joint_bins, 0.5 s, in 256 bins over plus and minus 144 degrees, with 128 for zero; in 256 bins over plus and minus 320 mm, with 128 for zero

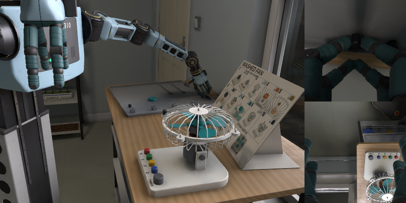R joints -14 111 45 121 -57 102 101, 343 -290 371, 0 0 -100, -57 82 0, 112, tips 19 -66 131, 19 66 131, -19 66 131, -19 -66 131. L joints 69 76 -101 51 -88 37 120, 455 725 34, 31 35 -88, -74 67 0, 9, tips 18 14 130, 19 -12 131, -19 -7 130, -19 4 131. Torso joints 734. Base. Camera 677 -653 483, -34 88 -34, 93 36 1

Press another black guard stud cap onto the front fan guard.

128 128 128 128 128 128 128 255 128 128 128 128 128 128 128 128 128 128 128 128 135 135 132 152 113 139 139 0 128 128 128 128 128 128 128 128 128 128 128 128 128 128 128 128
